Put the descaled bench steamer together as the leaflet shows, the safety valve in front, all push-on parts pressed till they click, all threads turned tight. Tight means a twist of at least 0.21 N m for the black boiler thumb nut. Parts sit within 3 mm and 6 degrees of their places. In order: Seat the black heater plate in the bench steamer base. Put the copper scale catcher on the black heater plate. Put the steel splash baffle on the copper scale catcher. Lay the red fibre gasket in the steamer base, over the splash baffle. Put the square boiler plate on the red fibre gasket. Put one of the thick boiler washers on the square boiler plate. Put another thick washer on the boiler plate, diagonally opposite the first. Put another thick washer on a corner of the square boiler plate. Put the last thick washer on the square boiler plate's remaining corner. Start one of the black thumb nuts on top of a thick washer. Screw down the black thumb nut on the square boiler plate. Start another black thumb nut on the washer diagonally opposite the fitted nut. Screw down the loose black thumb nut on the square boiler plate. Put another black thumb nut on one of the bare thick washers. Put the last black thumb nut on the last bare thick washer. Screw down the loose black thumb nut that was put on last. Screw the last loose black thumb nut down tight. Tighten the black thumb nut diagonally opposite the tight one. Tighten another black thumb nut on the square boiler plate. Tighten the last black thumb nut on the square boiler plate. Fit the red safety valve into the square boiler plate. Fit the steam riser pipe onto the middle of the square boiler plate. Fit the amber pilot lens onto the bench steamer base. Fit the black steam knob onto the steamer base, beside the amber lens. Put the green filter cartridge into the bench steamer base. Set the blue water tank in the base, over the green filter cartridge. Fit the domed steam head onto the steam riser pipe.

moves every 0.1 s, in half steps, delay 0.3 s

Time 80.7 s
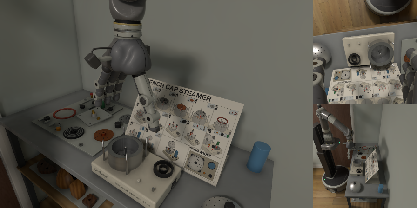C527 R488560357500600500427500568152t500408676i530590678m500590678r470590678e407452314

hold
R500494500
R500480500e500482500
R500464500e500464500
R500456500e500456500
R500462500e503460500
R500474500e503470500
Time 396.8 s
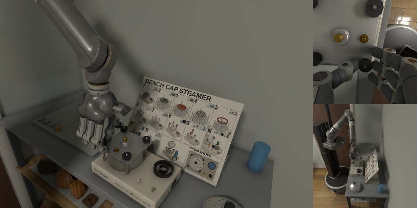C527 R465601376500600500451500413022t500477676i530519678m500523679r470517677e394468401

Rt500498500i500502500m500502500r500502500
Rt500497500i500504500m500503500r500504500
Rt500496500i500505500m500504500r500505500
Rt500495500i500507500m500505500r500508500
Rm500502500
Rt500497500r500505501
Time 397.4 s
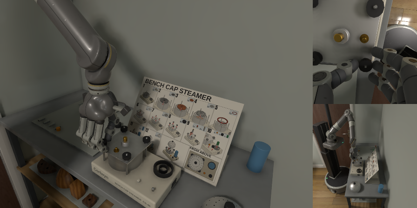C527 R465601377500600500452500412029t500474676i530522678m500526678r470521677e394468401

hold
hold
R500496500500476500500i500501501
R498488496500432500500
R500486494500402500500
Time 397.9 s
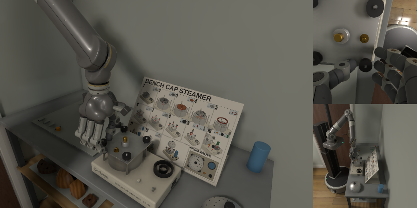C527 R465601377500600500452500412035t500470676i530527678m500528678r470528678e394468401

R501488496500394500500
R501492498500394500500
R502496501500394500500
R502500501500394500500e526472454
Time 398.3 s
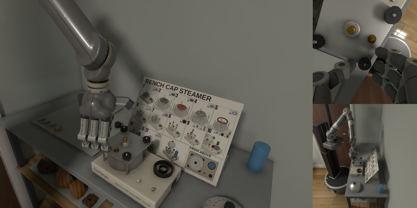C527 R464599376500600500504500400035t500470676i530528679m500528678r470528678e398458390

R500500500500392500500
R499500502500392500500
R500498500502394501500
R500498500502394501500
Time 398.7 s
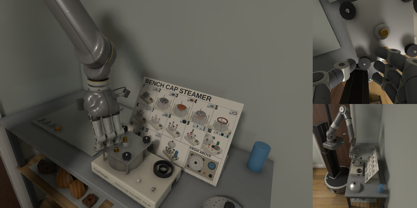C527 R465599376500600500576500435035t500470676i530528679m500528678r470528678e404451379

R502500501500394500500e520488467
R500500500500394500500
R499500502500394500500
R500500500500394500500
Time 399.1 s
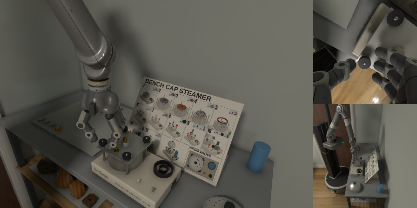C527 R465598376500600500599500512035t500470676i530528679m500528678r470528678e410447370

R500500500502394501500
R499498502502394501500e517494475
R498500499500394500500
R498500499500394500500
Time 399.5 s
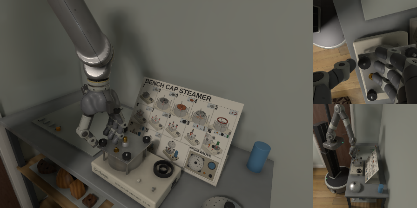C527 R465598376500600500559500581035t500470676i530528679m500528678r470528678e414445363

R500500500500394500500
R500500500501394498500
R498500499500394500500
R498502499500394500500
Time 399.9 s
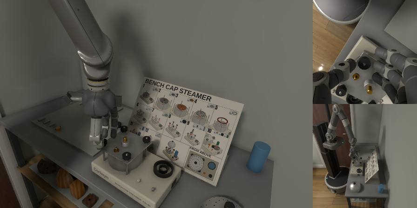C527 R464598376500600500481500598035t500470676i530528679m500528678r470528678e418444357

R500504500502394501500
R500508500500394500500e519504484
R500514497500394500500e520506489
R498514499500418500500e519506490
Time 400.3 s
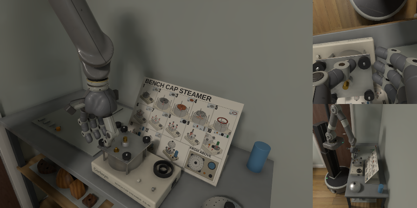C527 R464599376500600500415500553035t500470676i530528679m500528678r470528678e422444351

R500506500500462500500e511502494
hold
hold
hold
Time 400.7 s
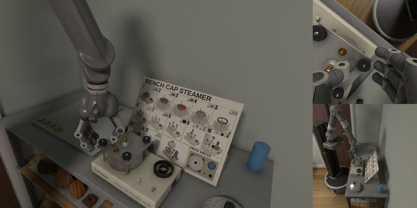C527 R464601376500600500401500489035t500470676i530528679m500528678r470528678e425445349

Rt500505500i500494500m500494500r500495500
hold
Rt500505500i500494500m500494500r500495500
Rt500502499i500498499m500498499r500499499
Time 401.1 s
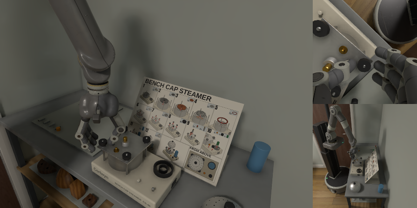C527 R464601376500600500401500488035t500470676i530528679m500528678r470528678e425445349

Rt500509497i500496498m500496498r500496499
Rt500515494i500493497m500493497r500494498
R501500498500524500500t500518493i500492497m500491497r500492497
R503500500500568500500
R501498498500598500500t500516494i500496499m500488497r500495499
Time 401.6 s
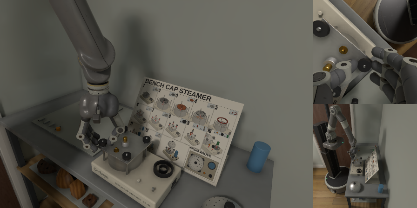C527 R464601376500600500401500489024t500475675i530520677m500522678r470521677e425445349

R498498499500608500500t500514495r500498500e481500525
R498498499500608500500t500513495m500486496
R497498500500608500500t500511497i500500501
R497500500500608500500t500509497i500501501m500490497r500501501
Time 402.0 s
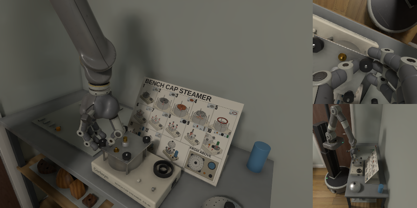C527 R465601376499600500409499541022t500479674i530513675m500524678r470514675e423446353

R499500502498608499500t500508497i500502501r500502501e478502534
R499500502497608500500t500506498i500503501m500492498r500503501
R499500502500608500500t500504498i500503501m500493498r500503501
R499500502500606500500t500504499i500503501r500503501
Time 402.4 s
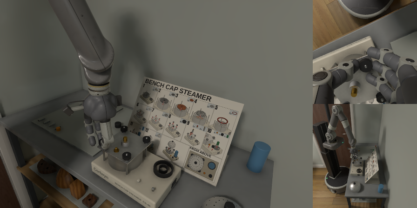C527 R465601376500600501468499595022t500478675i530513676m500524678r470514676e419446359

R499500502500606500500m500492498e477508536
R499500502499606502500t500505498
R499500502499606502500t500506498
R500500500500608500500
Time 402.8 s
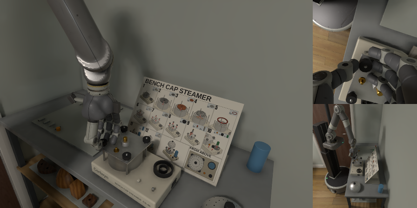C527 R464601376500600501548500588023t500477675i530516677m500523678r470517677e415447366

R499500502500608500500
R499500502500606500500e472518545
R500500500499606502500
R500500503499606502500
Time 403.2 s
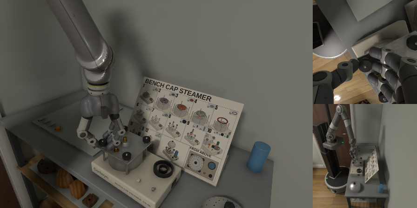C527 R464601376500600501597500524023t500477675i530517677m500523678r470518677e411449373

R502500501500606500500
R502500501500606500500
R502500501500608500500
R502500501499608502500e464540556
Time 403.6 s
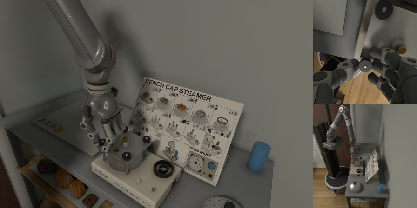C527 R464601376499600500584501446023t500477675i530517677m500523678r470518677e404454384

R502502501499606502500
R502502501500606500500
R503500500500606500500
R501500498500582500500
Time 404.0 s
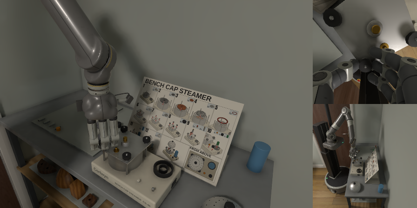C527 R464601376499600501527501404023t500477675i530517677m500523678r470518677e399460392

R500500500500538500500
R500500500500508500500
R500500500500500500500t500503499
R500500500t500501500i500502501m500493498r500502501
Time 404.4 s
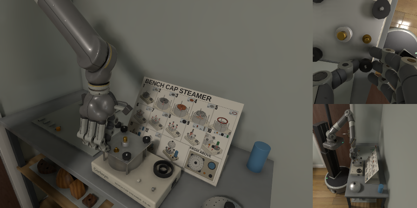C527 R465601377500600500452500412023t500477675i530517677m500524678r470518677e393470403

Ri500501500m500496499r500501500
Rt500501500i500499500m500499500r500499500
Rt500499500i500501500m500502500r500501500
Rt500498500i500503500m500503500r500503500
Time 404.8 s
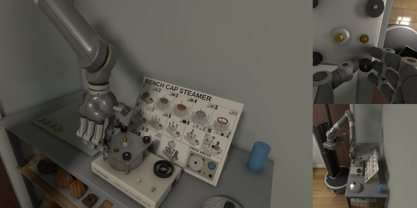C527 R465601376500600500452500412024t500476676i530518677m500524678r470519677e393470403

Rt500496500i500505500m500504500r500505500
Rt500495500i500507500m500504500r500506500
Ri500507501m500501500r500506501
Rt500497500
Ri500503501r500503501
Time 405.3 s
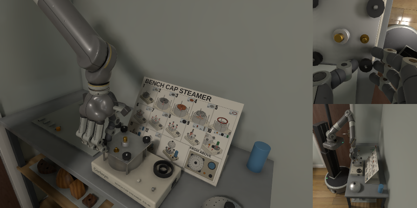C527 R465601377500600500452500412032t500473676i530522677m500528679r470523677e393470403

Ri500502500
R498496499500476500500
R498490496500434500500i500501500r500501500
R500486494500406500500
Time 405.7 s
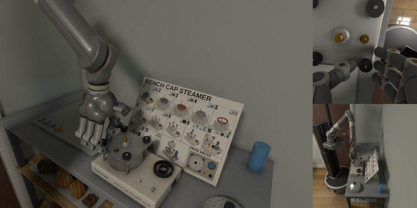C527 R465601377500600500452500412035t500470676i530527678m500528679r470527678e393470403

R501488496500396500500
R502492501500394500500
R502496501500394500500e526464451
R500498500500396500500
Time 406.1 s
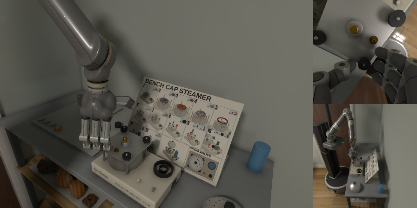C527 R465599376500600500513500401035t500470676i530528678m500528679r470528678e397460393

R500500500500396500500
R502500501501396498500
R502498501501396498500
R500498500500396500500e524482463
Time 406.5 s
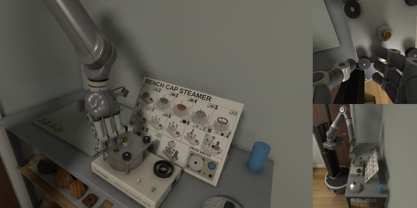C527 R465599376500600500581500441035t500470676i530528678m500528679r470528678e403452382

R499500502500398500500
R499500502500398500500
R500498500500396500500
R500498500500396500500
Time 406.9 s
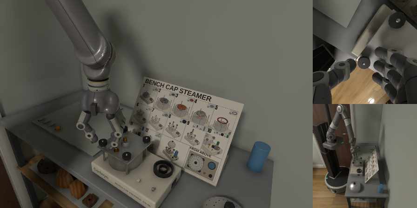C527 R465599376500600500599500517035t500470676i530528678m500528679r470528678e409448372

R500500500500396500500
R499500502500396500500e515496476
R500500500500396500500
R497500500500396500500
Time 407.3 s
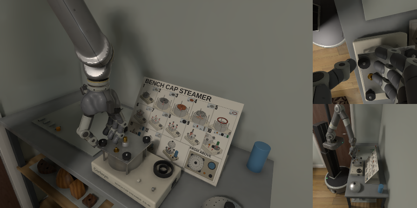C527 R465598376500600500557500582035t500470676i530528678m500528679r470528678e414446364

R498500499500396500500
R498500499500396500500
R500500500500396500500
R500500500500396500500
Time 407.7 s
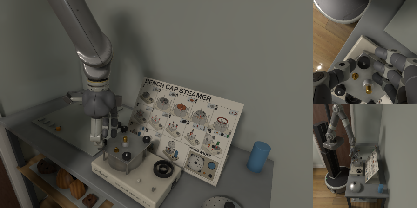C527 R464598376500600500480500598035t500470676i530528678m500528679r470528678e417445359

R500504500500398500500e514500483
R498510499500396500500
R498514499500396500500
R501512498500420500500
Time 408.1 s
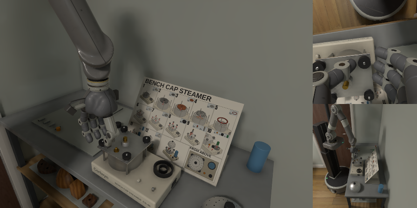C527 R464599376500600500421500562035t500470676i530528678m500528679r470528678e420444354

R501506498500462500500
hold
hold
hold
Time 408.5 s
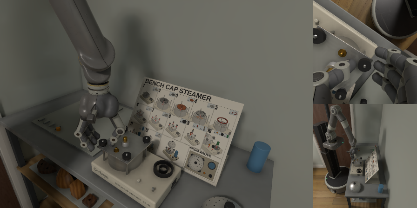C527 R464601376500600500400500500035t500470676i530528678m500528679r470528678e424445351

Rt500505500i500495500m500494499r500495500
hold
Rt500505500i500495500m500494500r500495500
Rt500503500i500499500m500499500r500498500
Rt500510496i500496498m500496498r500495498
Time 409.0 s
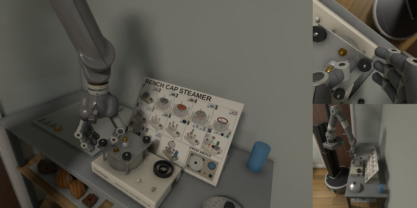C527 R464601376500600500400500500030t500472676i530525678m500525678r470526678e425445351

Rt500518493i500492497m500491497r500492497
R500500500500524500500t500518492i500492497r500492497
R501498498500566500500t500517494i500494499m500489497r500494499
R500498497500596500500t500515495e482500524
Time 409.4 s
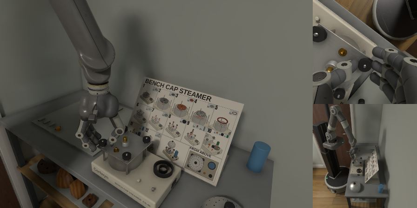C527 R465601376500600500400500500023t500476675i530521677m500522678r470520677e425445351

R498498499500606500500t500513495m500487496
R497498500500608500500t500510496m500489497
R497498500500606500500t500507498i500502501m500491498r500502501
R497498500500606500500t500504498i500503501m500492498r500504501
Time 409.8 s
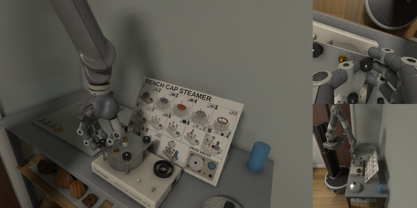C527 R465601376500600500413500550021t500480675i530514675m500524678r470513675e422446355

R497500500500606500500t500503499i500504501m500493498r500504501e480502533
R499500502500606500500t500502499i500504501m500494498r500504501
R499500502498604499500t500502500i500503501m500494499
R498500499499604502500t500504499i500501501m500493499
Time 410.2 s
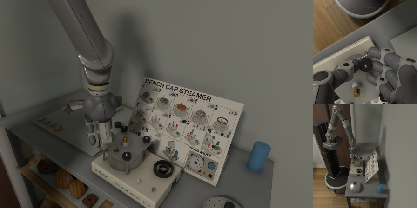C527 R465601376500600501477499597022t500478675i530515676m500524678r470516676e419446361

R497500500500604500500t500506498i500499500m500493498r500499500
R500500500500604500500i500499500r500499500
R500500500500604500500t500505499m500494498e474512539
R500500500499604502500t500503499
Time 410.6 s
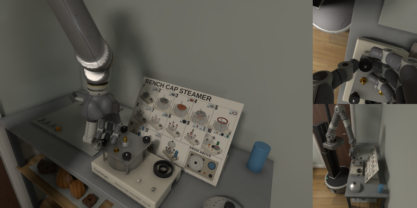C527 R464601376500600501554500584022t500477676i530519677m500523679r470518677e414447367

R499500502499604502500i500501500r500501500
R500500500500604500500t500502500m500495499
R500500500500604500500
R500500500500606500500r500501501e468526549
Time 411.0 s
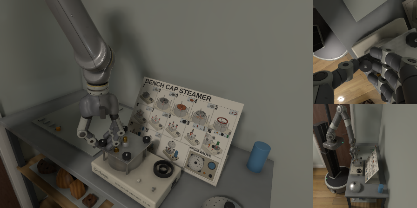C527 R464601376499600500598500520022t500478676i530518677m500523678r470517677e409450376

R500500503500604500500i500501501
R500500503500604500500t500501500m500496499r500501501
R502500501500604500500t500501499r500501500
R500500500499604502500i500501500m500496499
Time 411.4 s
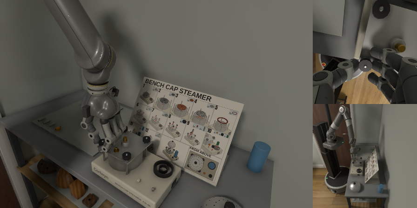C527 R464601376500600501582501443022t500477676i530519677m500523679r470519677e403455386

R500500500499604502500m500497499
R502500501500604500500
R502500501500604500500m500496499e468554552
R500500500500580500500t500503499i500499500m500494498r500499500
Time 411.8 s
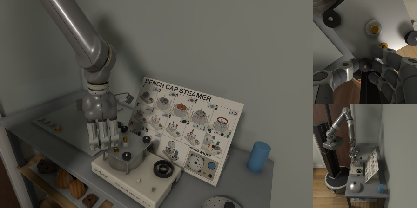C527 R464601376499600500516500401023t500477676i530520678m500523679r470520678e396463396

R500502500500538500500t500504499
Rm500493498
R500500500m500494498
Rm500495499
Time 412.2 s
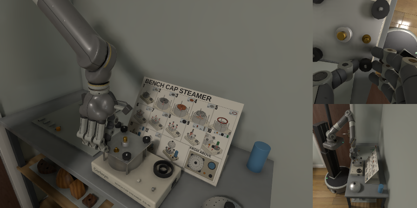C527 R465601377500600500452500412023t500477676i530520678m500523679r470520678e392472404

Rt500501500m500497500
Rt500499500m500499500
Rt500498500i500502500m500501500r500502500
Rt500497500i500503500m500503500r500503500
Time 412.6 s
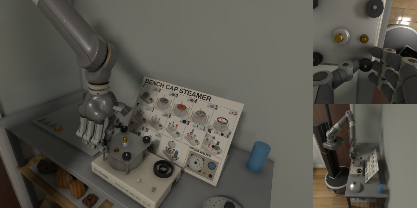C527 R465601376500600500451500413024t500477676i530519678m500524679r470519678e392472404

Rt500496500i500505500m500504499r500505500
Rt500495500i500507500m500505499r500507500
Rm500503499
Rt500497500m500501500
Rr500502500
hold
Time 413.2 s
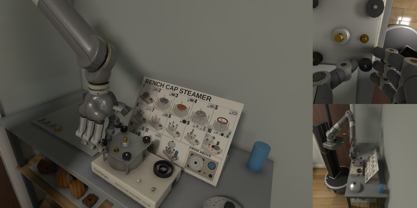C527 R465601377500600500451500413033t500472676i530526678m500528678r470525678e392472404

R500496497500476500500
R498490496500430500500
R500486494500400500500
R501488498500392500500
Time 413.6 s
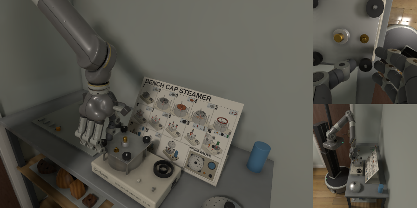C527 R465601376500600500458500409035t500470676i530528678m500529678r470528678e392471403

R500492500500392500500
R502496501500390500500
R500498500500390500500
R502498501501392498500e528468453
